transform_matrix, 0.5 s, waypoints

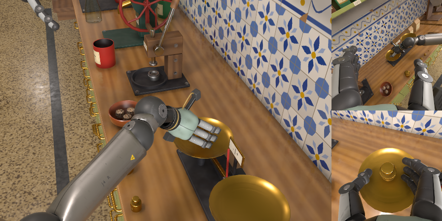R 747 141 152, 70 32 -64, 42 -91 0, 73, tips 0 -44 145, 23 43 146, 0 47 147, -23 42 147. L 447 313 489, 80 -50 -34, -60 -68 -41, 126, tips 0 76 145, 23 -74 147, 0 -74 147, -23 -74 147. Camera 433 -572 810, 22 76 -61, 96 -28 0
right matrix: 0.585 0.415 0.697 0.747 0.263 -0.910 0.321 0.141 0.767 -0.005 -0.641 0.152; gripper: 0.073; thumb: 0.000 -0.044 0.145; index: 0.023 0.043 0.146; middle: 0.000 0.047 0.147; ring: -0.023 0.042 0.147
left matrix: 0.029 -0.604 0.797 0.447 -0.535 -0.682 -0.498 0.313 0.845 -0.412 -0.342 0.489; gripper: 0.126; thumb: 0.000 0.076 0.145; index: 0.023 -0.074 0.147; middle: 0.000 -0.074 0.147; ring: -0.023 -0.074 0.147

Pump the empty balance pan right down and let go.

right matrix: 0.585 0.415 0.697 0.737 0.263 -0.910 0.321 0.136 0.767 -0.005 -0.641 0.163; gripper: 0.071; thumb: 0.000 -0.045 0.145; index: 0.023 0.043 0.147; middle: 0.000 0.044 0.147; ring: -0.023 0.044 0.146
left matrix: 0.028 -0.604 0.797 0.447 -0.535 -0.682 -0.498 0.313 0.844 -0.413 -0.342 0.489
